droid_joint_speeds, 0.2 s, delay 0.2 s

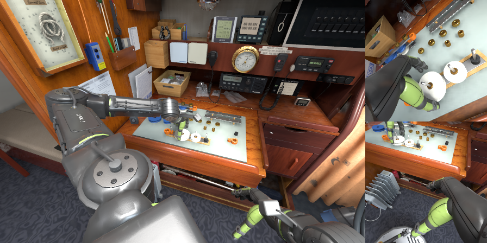R joints 24 -7 -44 119 -146 101 -145, 281 141 63, -42 30 -86, 73 67 -12, 96, tips 15 -12 123, 21 106 124, 4 106 125, -13 107 122, -28 104 102. L joints 84 107 -100 121 47 -59 71, 335 536 40, 0 0 -100, -75 -66 0, 83, tips 15 2 125, 24 -96 125, 6 -96 125, -10 -40 64, -21 -40 58. Torso joints 349. Base. Head 59 38. Camera 64 78 530, 40 67 -62, 86 -51 0

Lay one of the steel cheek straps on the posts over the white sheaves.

[0.00, 0.00, 0.00, -0.01, 0.00, -0.01, 0.00, 0.00, 0.000, 0.000, 0.000, 0.000, 0.000, 0.000, 0.000, 0.000, 0.000, 0.000, 0.000, 0.000, 0.000, 0.000, 0.000, 0.21, -0.53, 0.14, -0.40, 0.20, -0.32, -0.08, 0.37, 0.001, -0.055, 0.000, 0.000, 0.065, 0.000, 0.000, 0.065, 0.000, 0.000, 0.000, 0.000, 0.000, 0.000, 0.000, 0.002, 0.000, 0.000, 0.00, 0.00, 0.00]
